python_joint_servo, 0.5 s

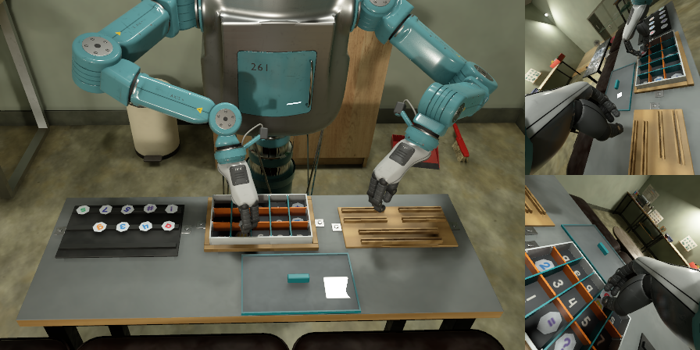R joints 100 32 -110 112 42 -62 84, 517 -81 50, 1 0 -100, 97 25 1, 9, tips 16 37 123, 24 60 124, 6 62 124. L joints 60 48 -42 106 73 -74 -7, 528 202 118, 0 0 -100, -64 77 0, 12, tips 13 -33 124, 21 -61 125, 4 -61 125. Torso joints 255. Base. Camera 1209 -75 784, -75 3 -66, 3 100 1
right.servo_j([1.738, 0.557, -1.924, 1.957, 0.733, -1.075, 1.459])
right.gripper.move(0.009)
right.move_thumb(0.016, 0.037, 0.123)
right.move_index(0.024, 0.060, 0.124)
right.move_middle(0.006, 0.062, 0.124)
left.servo_j([1.039, 0.838, -0.735, 1.845, 1.270, -1.287, -0.125])
left.gripper.move(0.012)
left.move_thumb(0.013, -0.033, 0.124)
left.move_index(0.021, -0.061, 0.125)
left.move_middle(0.004, -0.061, 0.125)
torso.move(0.255)
base.move(0.000, 0.000, 0.000)

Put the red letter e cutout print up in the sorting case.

right.servo_j([1.698, 0.343, -1.893, 1.805, 0.747, -1.079, 1.456])
right.gripper.move(0.000)
right.move_thumb(0.017, 0.045, 0.120)
right.move_index(0.023, 0.058, 0.124)
right.move_middle(0.006, 0.058, 0.122)
left.servo_j([1.040, 0.839, -0.734, 1.847, 1.271, -1.287, -0.124])
left.gripper.move(0.013)
left.move_middle(0.004, -0.061, 0.126)
